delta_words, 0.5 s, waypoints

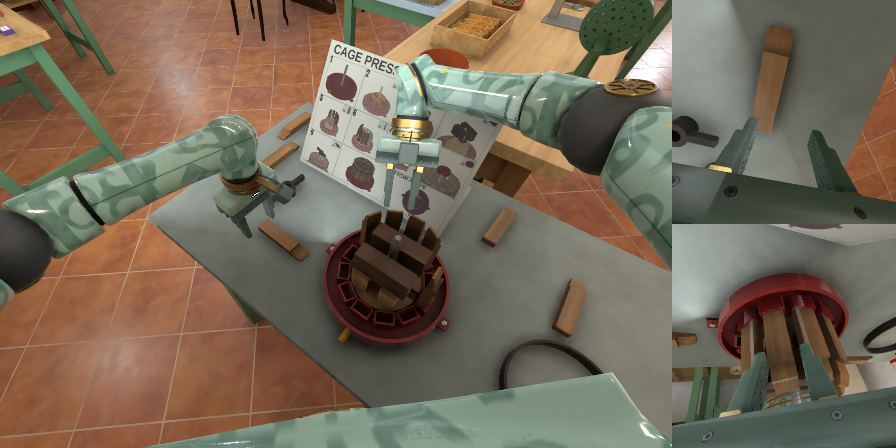R 123 459 378, -8 81 -58, 98 -3 -18, 35. L -161 516 370, -1 100 1, -63 0 -77, 54. Base. Camera 592, 0 82 58, 100 0 0

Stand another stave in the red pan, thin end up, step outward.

R right 110 up 40 near 20 tipaway 16 cw 17 tipright 9 L right 30 down 34 away 6 tipaway 3 tipleft 3 B500500500
